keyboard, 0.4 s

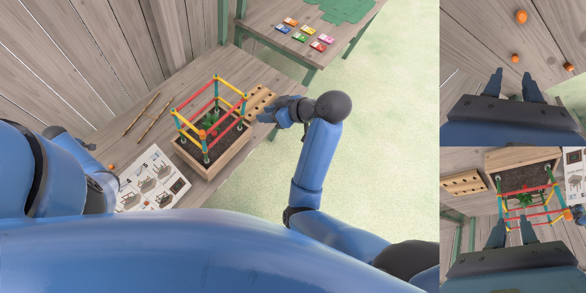R 147 521 376, -49 75 45, -67 0 -74, 32. L -634 823 345, -20 98 2, -12 -1 -99, 43. Base. Camera 1603, 0 90 44, 100 0 0

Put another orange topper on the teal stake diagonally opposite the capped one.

L> a3 f42 s1 q1 l1
